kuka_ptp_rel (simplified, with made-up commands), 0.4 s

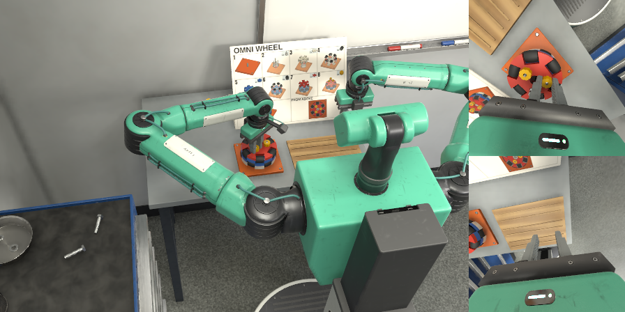R joints 97 40 -89 117 -83 92 -102, 495 -133 155, 1 0 -100, 0 -100 0, 35. L joints 100 47 -102 122 93 -82 -69, 477 183 90, 0 0 -100, -60 80 0, 20. Torso joints 565. Base. Camera -615 450 1362, 64 -11 -76, -17 -99 1

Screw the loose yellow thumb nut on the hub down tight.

L: PTP_REL {A1 -1.08, A2 0.13, A3 1.26, A4 0.04, A5 -0.47, A6 -0.87, A7 -50.63}
L: GRIP(14.3)
